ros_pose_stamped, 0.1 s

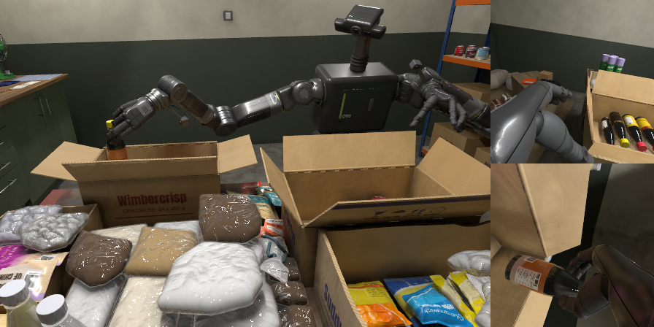R 391 -864 263, -9 -84 -53, 99 -13 5, 33, tips 16 22 124, 24 72 125, 6 68 125, -10 43 56, -22 42 51. L 485 61 280, 51 -59 -63, -85 -45 -27, 96, tips 15 12 123, 21 -106 124, 4 -106 125, -13 -107 122, -28 -104 102. Camera 1316 -564 577, -90 8 -42, 10 99 -2
right_pose: {position: {x: 0.3913, y: -0.8637, z: 0.2626}, orientation: {x: 0.666, y: 0.567, z: -0.350, w: 0.335}}
right_gripper: {position: 0.0333}
right_thumb: {thumb_x: 0.0157, thumb_y: 0.0217, thumb_z: 0.1242}
right_index: {index_x: 0.0237, index_y: 0.0723, index_z: 0.1252}
right_middle: {middle_x: 0.0058, middle_y: 0.0677, middle_z: 0.1253}
right_ring: {ring_x: -0.0104, ring_y: 0.0432, ring_z: 0.0560}
right_little: {little_x: -0.0220, little_y: 0.0418, little_z: 0.0512}
left_pose: {position: {x: 0.4847, y: 0.0611, z: 0.2798}, orientation: {x: 0.742, y: -0.514, z: 0.417, w: 0.109}}
left_gripper: {position: 0.0960}
left_thumb: {thumb_x: 0.0151, thumb_y: 0.0120, thumb_z: 0.1231}
left_index: {index_x: 0.0211, index_y: -0.1056, index_z: 0.1242}
left_middle: {middle_x: 0.0040, middle_y: -0.1062, middle_z: 0.1253}
left_ring: {ring_x: -0.0126, ring_y: -0.1069, ring_z: 0.1215}
left_little: {little_x: -0.0281, little_y: -0.1044, little_z: 0.1022}

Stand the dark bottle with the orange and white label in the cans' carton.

right_pose: {position: {x: 0.3888, y: -0.8792, z: 0.2092}, orientation: {x: 0.648, y: 0.575, z: -0.361, w: 0.345}}
right_gripper: {position: 0.0184}
right_thumb: {thumb_x: 0.0184, thumb_y: 0.0527, thumb_z: 0.1141}
right_index: {index_x: 0.0217, index_y: 0.0569, index_z: 0.1212}
right_middle: {middle_x: 0.0058, middle_y: 0.0531, middle_z: 0.1190}
right_ring: {ring_x: -0.0105, ring_y: 0.0434, ring_z: 0.0558}
right_little: {little_x: -0.0216, little_y: 0.0418, little_z: 0.0512}
left_pose: {position: {x: 0.4848, y: 0.0616, z: 0.2797}, orientation: {x: 0.742, y: -0.513, z: 0.418, w: 0.109}}
